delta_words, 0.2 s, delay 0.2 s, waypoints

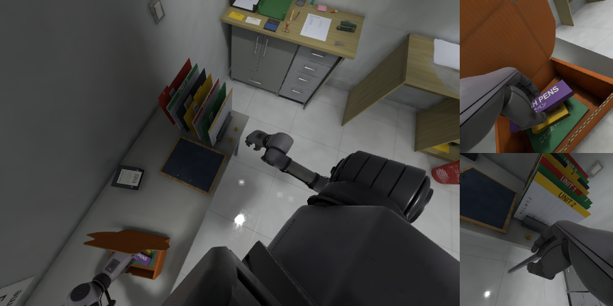R 120 762 290, 0 100 0, -73 0 69, 20, tips 15 29 124, 22 65 125, 5 64 125, -12 65 122, -32 66 110. L -436 827 -226, 1 100 1, -41 2 -91, 28, tips 15 -24 124, 22 -67 126, 5 -67 125, -13 -67 122, -31 -62 109. Base. Camera 901, 0 95 32, 100 0 0

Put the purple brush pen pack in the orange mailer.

R right 0 tipaway 0 close 1t500499500m500500500r500500500l500500500 L down 24 tipaway 0 close 13t500498500i500501500m500500500l500500500 B499500500
